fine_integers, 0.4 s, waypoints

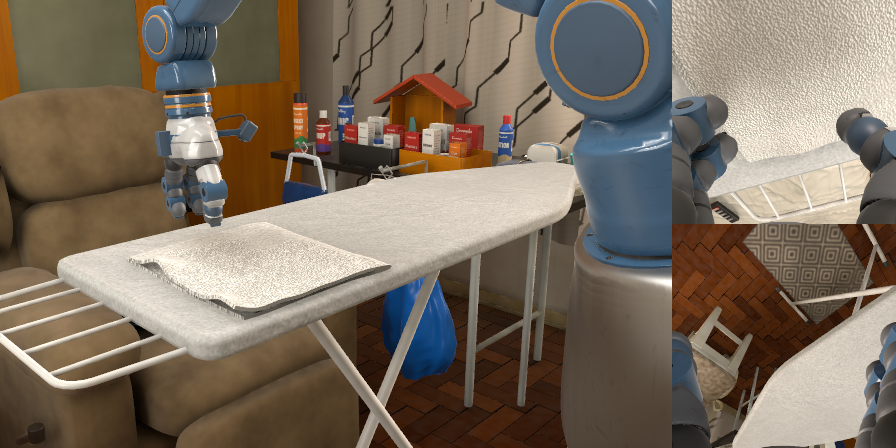R 439 3 1092, 0 0 -100, 0 100 0, 115, tips 0 -72 116, 15 70 117, -15 70 117. L 367 585 959, -7 -6 -100, -84 -53 9, 67, tips 0 46 116, 15 -44 117, -15 -44 117. Camera -496 401 1179, 96 0 -28, 0 -100 -1
43891,284,109181,0,31412,7,11460,0,-7164,11575,1527,7045,11743,-1527,7045,11743,36674,58458,95873,26763,-14755,-457,6701,0,4555,11601,1518,-4406,11719,-1500,-4405,11720

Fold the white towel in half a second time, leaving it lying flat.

43907,292,109175,0,31419,-1,11460,0,-7162,11576,1527,7043,11744,-1527,7043,11744,40351,61081,94401,28256,-11393,-587,6793,0,4596,11602,1517,-4392,11722,-1500,-4390,11723
